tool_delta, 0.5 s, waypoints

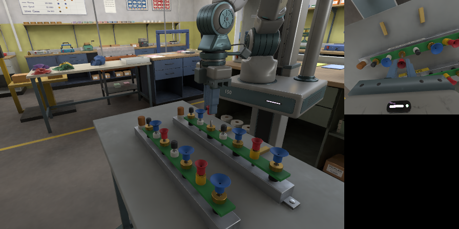R 101 199 502, -1 100 0, 29 0 -96, 22. Base. Camera 326, -1 40 92, 100 4 0

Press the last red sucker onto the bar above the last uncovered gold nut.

R500501501500500500497 B500500500
